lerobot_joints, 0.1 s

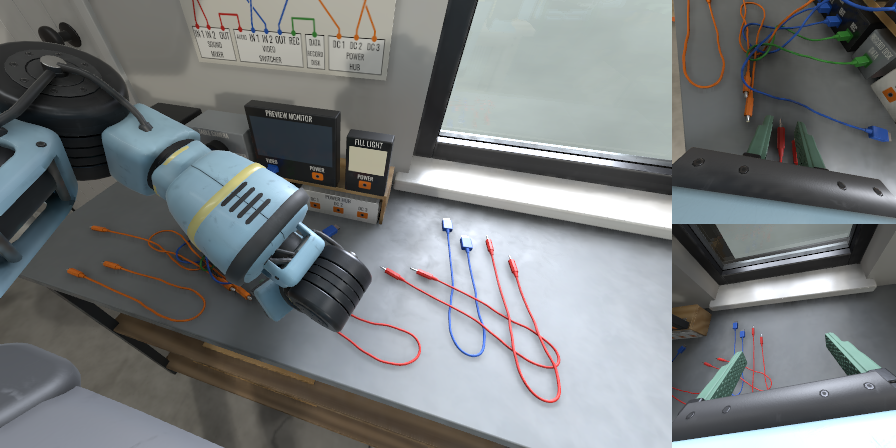R joints 127 80 -63 129 80 -79 42, 505 -343 264, 69 11 -71, 15 -99 -1, 110. L joints 137 21 -120 124 71 -105 164, 451 204 25, 35 61 -71, 87 -49 1, 31. Torso joints 276. Base. Head 17 46. Camera 230 24 433, 67 21 -72, 29 -96 0
{"right_j1.pos": 127.5, "right_j2.pos": 79.6, "right_j3.pos": -62.5, "right_j4.pos": 128.8, "right_j5.pos": 80.1, "right_j6.pos": -78.9, "right_j7.pos": 41.8, "right_grip.pos": 100, "left_j1.pos": 137.0, "left_j2.pos": 21.0, "left_j3.pos": -120.4, "left_j4.pos": 123.9, "left_j5.pos": 71.4, "left_j6.pos": -105.3, "left_j7.pos": 163.7, "left_grip.pos": 28, "t1.pos": 276.4, "forward.pos": 0.0, "left.pos": 0.0, "turn_left.pos": 0.0, "pan.pos": 17.1, "tilt.pos": 45.8}

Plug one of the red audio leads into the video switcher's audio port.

{"right_j1.pos": 127.5, "right_j2.pos": 79.6, "right_j3.pos": -62.5, "right_j4.pos": 128.8, "right_j5.pos": 80.1, "right_j6.pos": -78.9, "right_j7.pos": 41.8, "right_grip.pos": 100, "left_j1.pos": 136.4, "left_j2.pos": 21.0, "left_j3.pos": -120.8, "left_j4.pos": 123.6, "left_j5.pos": 70.6, "left_j6.pos": -105.0, "left_j7.pos": 163.8, "left_grip.pos": 28, "t1.pos": 276.4, "forward.pos": 0.0, "left.pos": 0.0, "turn_left.pos": 0.0, "pan.pos": 17.1, "tilt.pos": 45.8}
